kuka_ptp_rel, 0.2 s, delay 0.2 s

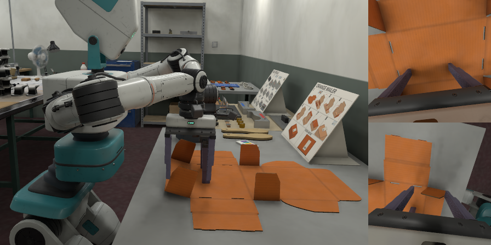R joints 115 56 -101 116 -73 94 -34, 389 -242 74, -1 0 -100, -100 -5 1, 100. L joints 115 -3 -114 80 -60 71 -104, 436 -64 15, 2 0 -100, 5 -100 0, 119. Torso joints 210. Base. Camera 419 -1121 421, -5 97 -22, 100 6 2

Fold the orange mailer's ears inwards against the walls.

R: PTP_REL {A1 -0.07, A2 -3.00, A3 -0.27, A4 -5.89, A5 0.11, A6 0.44, A7 -2.94}
R: GRIP(98.5)
L: PTP_REL {A1 0.12, A2 0.02, A3 0.08, A4 0.02, A5 0.07, A6 0.10, A7 0.00}
L: GRIP(120.4)
SET_torso({t1 -1.0})
